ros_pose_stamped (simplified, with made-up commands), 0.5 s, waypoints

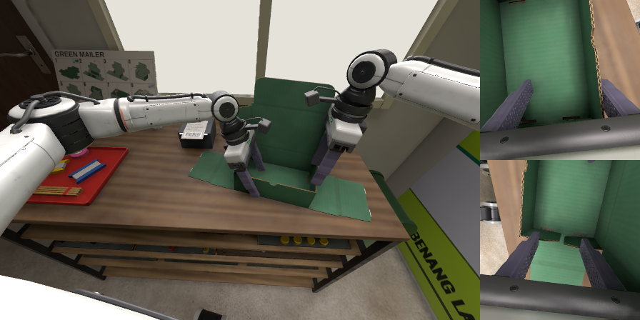R 517 -110 90, -7 7 -100, 100 -5 -7, 70. L 503 48 18, 0 -38 -92, -100 2 -1, 96. Base. Camera 146 19 459, 69 17 -71, 24 -97 0
right_pose: {position: {x: 0.5170, y: -0.1097, z: 0.0896}, orientation: {x: -0.726, y: -0.686, z: -0.001, w: 0.050}}
right_gripper: {position: 0.0700}
left_pose: {position: {x: 0.5028, y: 0.0479, z: 0.0177}, orientation: {x: 0.686, y: -0.701, z: 0.139, w: 0.135}}
left_gripper: {position: 0.0955}
base: {forward: 0.0000, left: 0.0000, turn_left: 0.000}

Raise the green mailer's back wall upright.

right_pose: {position: {x: 0.5125, y: -0.1102, z: 0.0783}, orientation: {x: -0.725, y: -0.688, z: -0.026, w: 0.024}}
right_gripper: {position: 0.0698}
left_pose: {position: {x: 0.5028, y: 0.0481, z: 0.0056}, orientation: {x: 0.696, y: -0.691, z: 0.125, w: 0.147}}
left_gripper: {position: 0.0929}
base: {forward: 0.0001, left: 0.0000, turn_left: 0.000}
